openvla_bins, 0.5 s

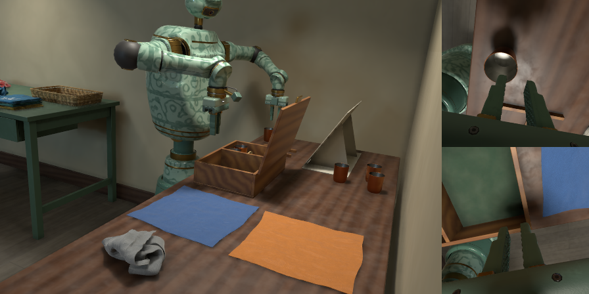R -22 -56 1317, -6 95 29, -44 24 -87, 16. L 284 -150 1994, -6 96 28, 90 18 -40, 25. Base. Camera 516, 7 -96 -28

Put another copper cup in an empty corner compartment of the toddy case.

128 128 128 128 128 128 37 126 132 130 128 128 128 58 128 128 128
